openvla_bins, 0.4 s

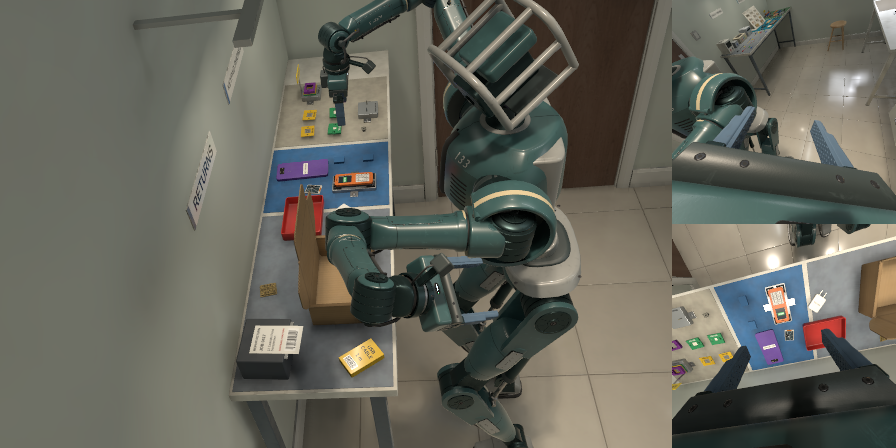R 16 -306 1741, 10 71 69, -4 70 -71, 100. L 236 106 1066, 87 -2 49, 21 92 -34, 79. Base. Camera 1285, -13 -70 -70

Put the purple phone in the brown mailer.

119 137 149 107 92 165 232 103 77 146 162 158 50 183 128 128 128
